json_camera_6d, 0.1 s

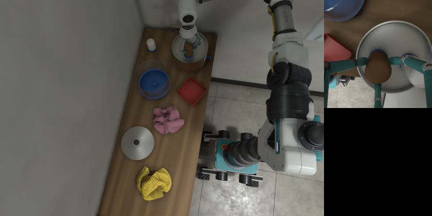R 145 -330 1201, 13 26 96, 54 -83 16, 44, tips 0 -28 199, 24 15 199, -26 15 199. Base. Camera 1276, -12 -26 -96
{"arm": {"position": [0.145, -0.330, 1.201], "rotation": [-0.832, -0.497, 0.245, 0.540, -0.827, 0.156], "gripper": 0.044, "thumb": [0.000, -0.028, 0.199], "index": [0.024, 0.015, 0.199], "middle": [-0.026, 0.015, 0.199]}, "base": [0.000, 0.000, 0.000]}

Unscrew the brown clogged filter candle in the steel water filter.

{"arm": {"position": [0.145, -0.330, 1.200], "rotation": [-0.984, 0.159, 0.084, -0.130, -0.952, 0.278], "gripper": 0.029, "thumb": [0.000, -0.006, 0.192], "index": [-0.001, 0.000, 0.190], "middle": [0.001, -0.001, 0.190]}, "base": [0.000, 0.000, 0.000]}
